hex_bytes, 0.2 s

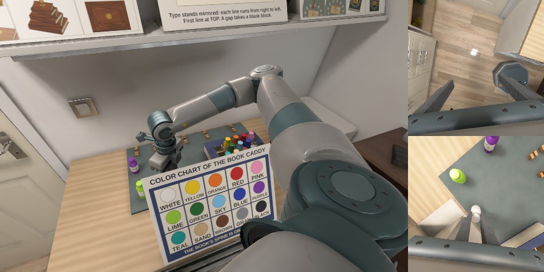R -120 590 411, 0 100 0, 42 0 91, 23. L -655 359 -200, 0 100 0, 71 0 71, 128. Base. Head -45 42. Camera 691, 0 67 74, 100 0 0

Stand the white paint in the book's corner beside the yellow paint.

75B9AB72B800800800FFF800800800800800800000800800800800800
